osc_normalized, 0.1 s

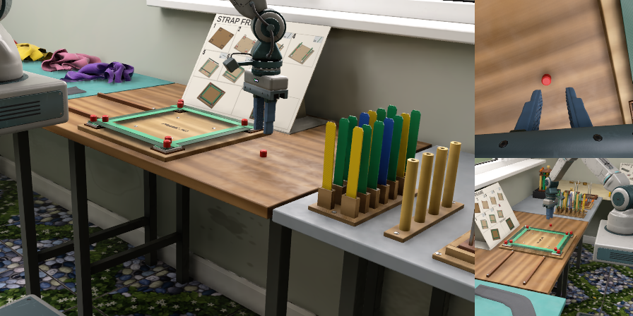R 503 -383 67, 0 0 -100, 32 95 0, 30. Base. Camera -549 -1202 422, 73 62 -31, 65 -76 3

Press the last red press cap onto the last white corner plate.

[-0.011, -0.009, -0.009, 0.000, 0.000, 0.000, 0.45, 0.000, 0.000, 0.000]
